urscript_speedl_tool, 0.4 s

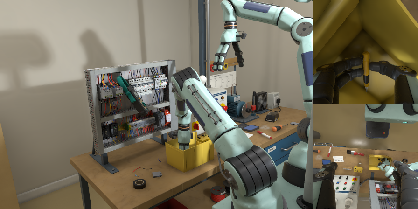R 362 145 1287, 0 100 0, -80 0 -59, 152, tips 0 -92 177, 15 90 178, -15 90 178. L 114 645 1275, -3 100 0, 10 0 99, 12, tips 0 19 159, 15 -16 160, -15 -15 160. Camera 669, -1 25 97, 100 6 0

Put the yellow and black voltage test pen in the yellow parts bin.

speedl(in_tool([0.000, 0.000, 0.000, 0.00, 0.00, 0.00]), a=5) # right
rq_move(0) # right
set_thumb([0.000, 0.000, 0.000]) # right
set_index([0.000, 0.000, 0.000]) # right
set_middle([0.000, 0.000, 0.000]) # right
speedl(in_tool([0.000, 0.000, 0.008, 0.00, 0.00, 0.00]), a=5) # left
rq_move(227) # left
set_thumb([0.000, 0.023, 0.009]) # left
set_index([0.000, -0.017, 0.004]) # left
set_middle([0.000, -0.017, 0.003]) # left
